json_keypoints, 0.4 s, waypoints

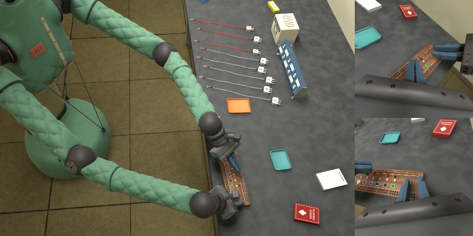R 1170 -171 831, 45 62 -64, 81 -59 0, 20. L 1116 -70 868, 72 -21 -66, -29 -96 0, 2. Camera 1191 -701 2075, -27 49 -83, 88 48 1
{"right": {"points": [1116.1, -245.5, 907.8, 1154.3, -159.1, 831.2, 1186.4, -182.4, 831.3]}, "left": {"points": [1029.5, -44.6, 947.2, 1112.6, -80.8, 867.8, 1118.9, -59.9, 867.8]}}

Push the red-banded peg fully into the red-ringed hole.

{"right": {"points": [1116.7, -244.6, 901.6, 1154.3, -158.9, 824.0, 1186.5, -182.2, 824.0]}, "left": {"points": [989.6, -25.3, 960.9, 1073.0, -60.7, 881.6, 1078.7, -41.6, 881.6]}}
